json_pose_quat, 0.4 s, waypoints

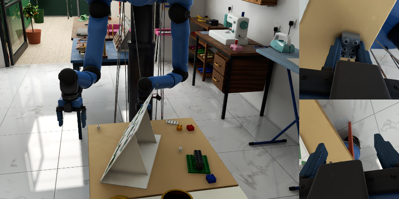R 591 -244 153, 0 0 -100, 0 -100 0, 94. L 295 54 18, 0 0 -100, -93 -36 0, 30. Base. Camera 1767 166 825, -91 -5 -41, -7 100 2
{"right": {"position": [0.591, -0.244, 0.153], "rotation": [0.000, 1.000, 0.000, 0.000], "gripper": 0.094}, "left": {"position": [0.295, 0.054, 0.018], "rotation": [0.001, 0.825, -0.565, -0.001], "gripper": 0.030}, "base": [0.000, 0.000, 0.000]}

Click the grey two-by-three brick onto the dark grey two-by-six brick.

{"right": {"position": [0.591, -0.244, 0.152]}, "left": {"position": [0.298, 0.063, 0.049], "rotation": [0.015, 0.835, -0.550, 0.016], "gripper": 0.000}}
